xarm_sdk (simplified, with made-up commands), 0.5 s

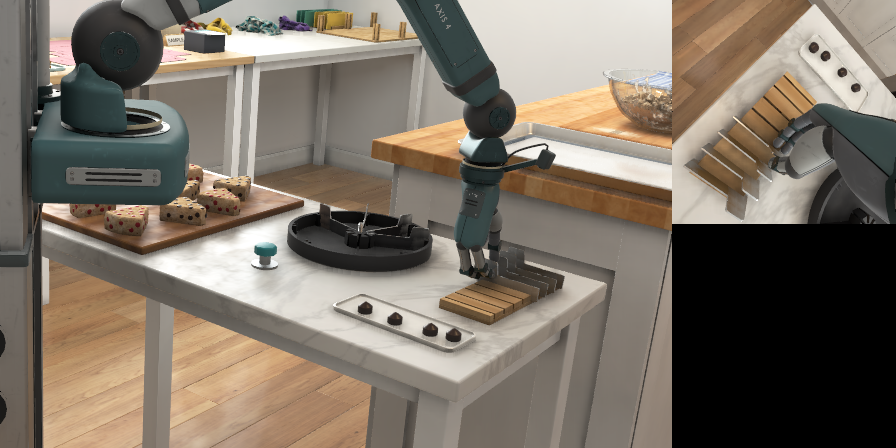R 620 39 45, 46 38 -80, -62 -51 -60, 15, tips 15 32 125, 24 61 125, 6 62 125. Base. Camera 56 -1306 534, 22 93 -30, 98 -21 8
arm.set_servo_cartesian([620.0, 39.0, 45.3, -143.2, 0.2, -50.2])
arm.set_gripper_position(129)
arm.move_thumb(14.8, 31.8, 124.7)
arm.move_index(23.6, 61.2, 125.1)
arm.move_middle(6.2, 61.5, 125.2)
base.move(0.0, 0.0, 0.0)

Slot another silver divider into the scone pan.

arm.set_servo_cartesian([620.0, 39.1, 45.7, -143.2, 0.1, -50.2])
arm.set_gripper_position(28)
arm.move_thumb(14.8, 38.8, 124.8)
arm.move_index(23.6, 57.2, 125.1)
arm.move_middle(6.2, 56.5, 125.2)
